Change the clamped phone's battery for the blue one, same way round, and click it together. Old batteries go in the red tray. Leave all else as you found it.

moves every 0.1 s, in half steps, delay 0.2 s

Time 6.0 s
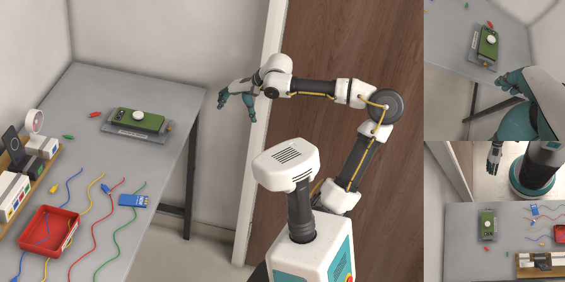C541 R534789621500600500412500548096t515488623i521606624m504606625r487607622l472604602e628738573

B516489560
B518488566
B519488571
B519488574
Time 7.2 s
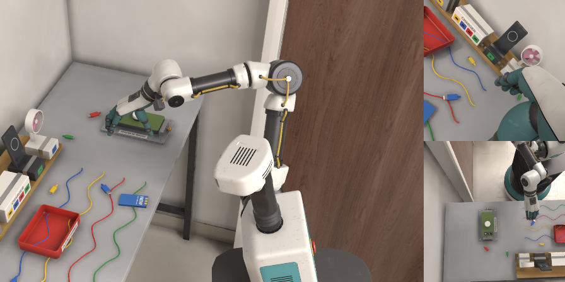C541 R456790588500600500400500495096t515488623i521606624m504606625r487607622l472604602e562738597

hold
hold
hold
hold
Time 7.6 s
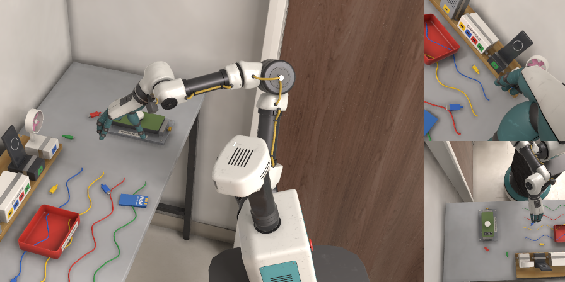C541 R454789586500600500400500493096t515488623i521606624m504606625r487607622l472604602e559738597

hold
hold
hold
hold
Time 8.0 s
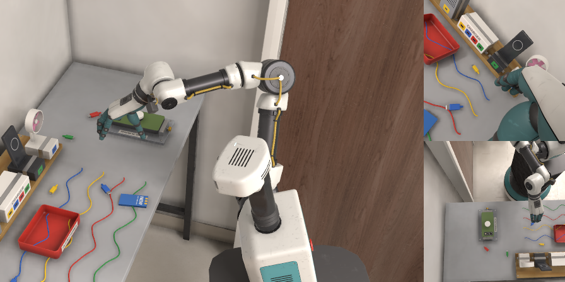C541 R454790586500600500400500493096t515488623i521606624m504606625r487607622l472604602e559738597

R503492497
R504482499e502490506
R506470498501500502500e502476508
R506458498e505462509
R510448499499500502500e506454507
R516426500500500506500e522450504
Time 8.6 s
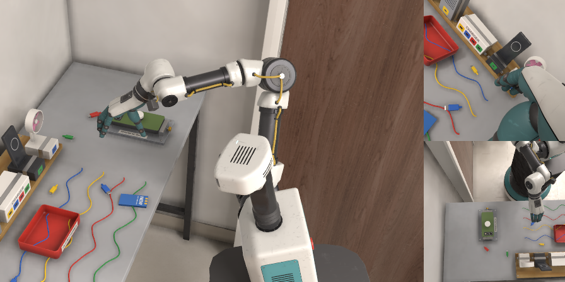C541 R455786586499600500400499493096t515488623i521606624m504606625r487607622l472604602e560733597

R525410500500500508500e534450501
R529410498500500508500e536452503
R527420499500500506500e531456508
R523426500500500506500e528458511
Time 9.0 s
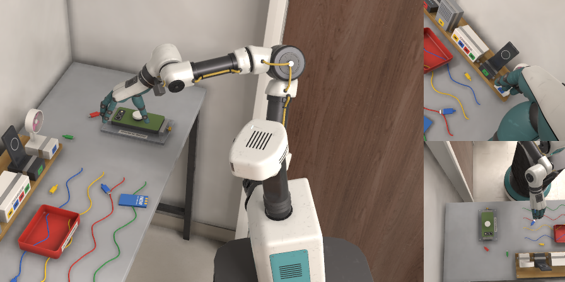C541 R458770587495600499400495493096t515488623i521606624m504606625r487607622l472604602e567722596

R520430499500500506500e527460509
R520428499500500506500e527460509
R522426498500500506500e529460509
R522426498500500506500e527460509
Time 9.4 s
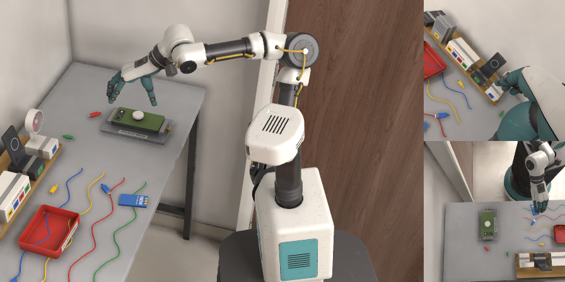C541 R463755587490599499401490493096t515488623i521606624m504606625r487607622l472604602e573712597

R522430498500500506500e525462510
R520436499e523462510
R518436499499500504500e522462511
R516436498499500504500e521462509
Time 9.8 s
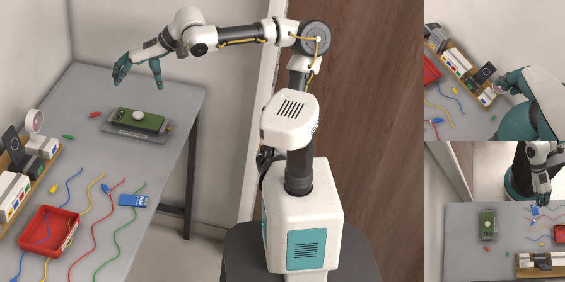C541 R467740587485599498401485493096t515488623i521606624m504606625r487607622l472604602e579702597

R516432498500500506500e523462508
R516436498e521462509
R516438498501500504500e519462509
R514438498501500504500e517462510
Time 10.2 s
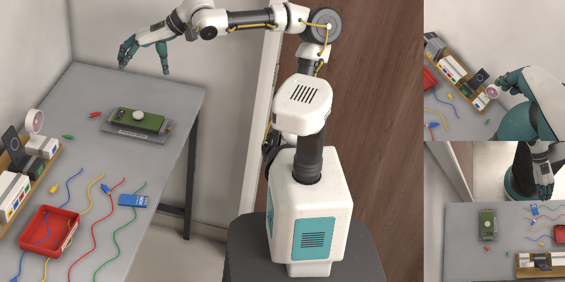C541 R471727588481598498402481493096t515488623i521606624m504606625r487607622l472604602e583693597

R514438496501500504500e517462510
R512440497e515462510
R510446497501500502500e512462513
R508456498501500502500e510470520
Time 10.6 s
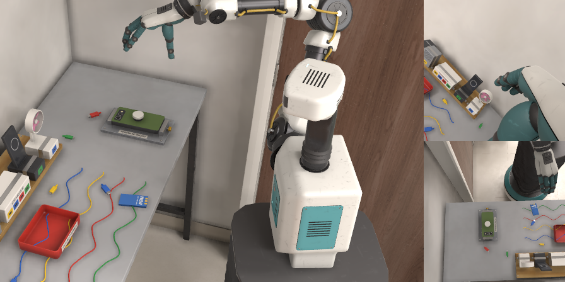C541 R474714588479598498403479493096t515488623i521606624m504606625r487607622l472604602e587683597

R503470497e505482519
R501484496
hold
hold
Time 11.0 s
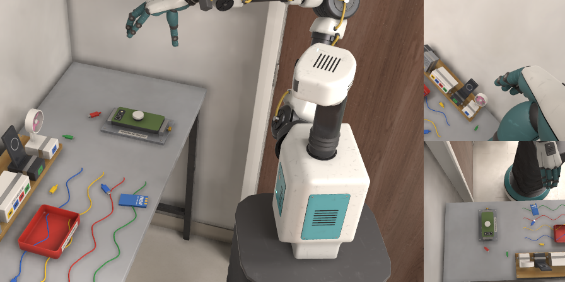C541 R476707588478597498403477493096t515488623i521606624m504606625r487607622l472604602e589677599

hold
R499494498
hold
R498502501499500498500t500506501i500494501m500493500r500493500l500495503
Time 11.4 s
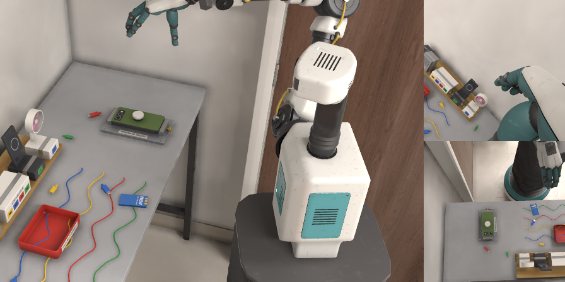C541 R475707588478597498403478493096t515488623i521606624m504606625r487607622l472604602e589678599

R496530516501502489500t500512501i500488501m500488500r500488500l500491505
R492564533502502477500t500513501i500486501m500488500r500488500l500491504
R486596556501504466500t500512500i500489500m500488500r500488500l501490504
R481616574502510462500t500512500i500489500m500488500r500488500l501492503
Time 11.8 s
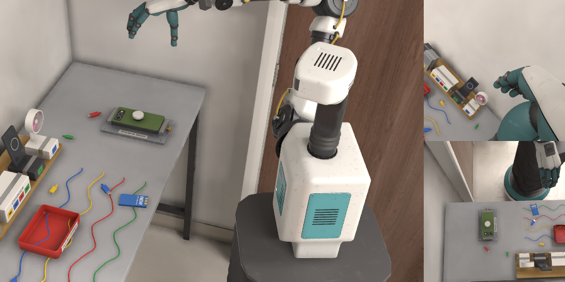C541 R475711590483599499402483493084t515497624i521596626m504597625r488597622l472598606e585681605

R477626583503516464500t500511500i500490500m500488500r500489500l500490502
R475624585502522470500t501516500m500496500r500495500l500494501
R472624586502530477500t500503500m500497500r500497500l500497500
R468620587502536485500t501516498i500490499m500494499l500499499
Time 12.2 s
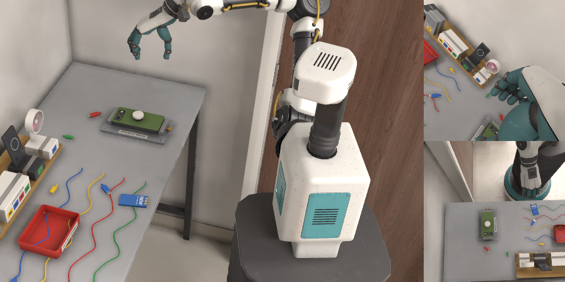C541 R472736607508600499400508501055t515512624i521582626m504582625r488583622l473585610e570700624

R466620588502544491500t499496500i500500499m500498500
R467616586501550498500i500502500
R472600572501550502500
R476586558499546504500i500502500e469636508
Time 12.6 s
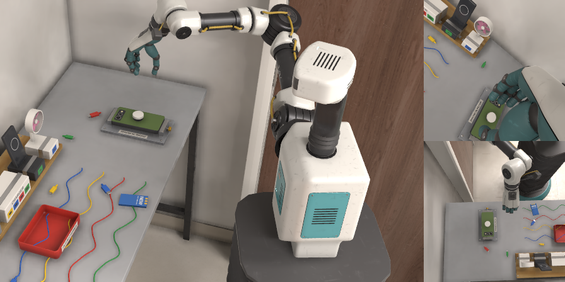C541 R466762626517598494406518528044t515519624i521577625m504579625r488581622l473583609e559730634

R480572549500542506500e483582498
R484562540500536506500e495536497
R488550532502530508500
R491544527502528508500e489572490
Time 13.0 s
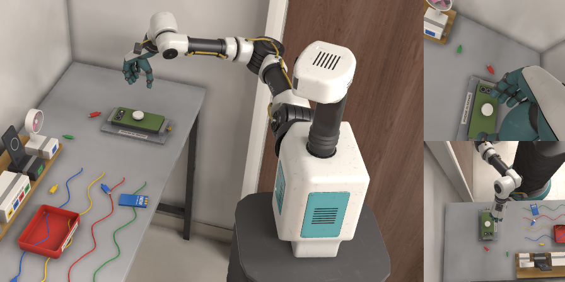C541 R461781638512599488420517557052t514514625i521580625m504580625r488581622l473583609e556748635

R493544527500528508500e494566493
R493546527500528508500e503528495
R497556534503536512500e510516499
R497578544503550518500
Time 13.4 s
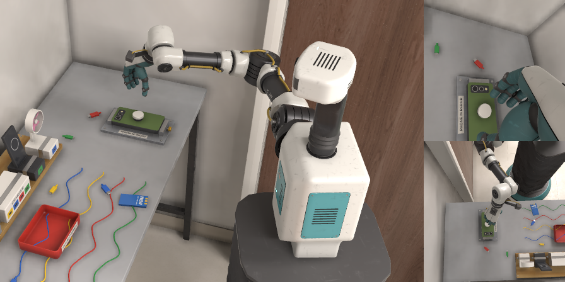C541 R459791644504599486432513572052t514514625i521580625m504580625r488581622l473583609e555757634

R497594551503560520500
R499594542504558522500
R500580529506550521500
R502546516506532513500
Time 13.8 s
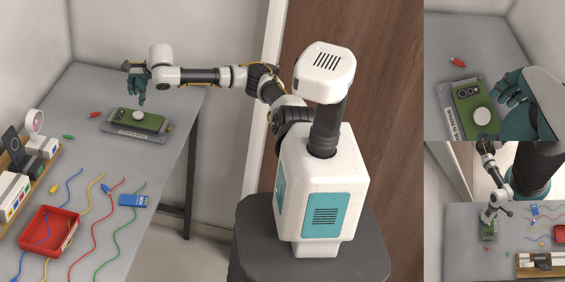C541 R457809654487599489462505592052t514514625i521580625m504580625r488581622l473583609e554777628

R503516503
hold
R502496499500500500500
hold
